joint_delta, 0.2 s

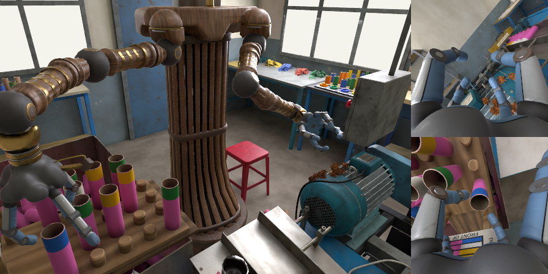R joints 57 94 -95 37 97 -90 31, 733 -779 1122, 0 1 -100, 62 -79 -1, 69, tips 0 -44 179, 144 0 160, 0 45 179, -146 0 157. L joints -43 83 137 134 28 -116 -29, 644 246 1085, 97 -26 0, -26 -97 0, 79, tips 0 50 179, 49 0 179, 0 -49 179, -49 0 179. Torso joints 400. Base. Camera 1321 -666 1598, -80 40 -45, 44 90 1

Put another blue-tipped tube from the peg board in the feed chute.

R498499499499499502500499t500500500i504500496m500500500r500500500 L500500500500500501500499i500500500m500500500r500500500 B500500500
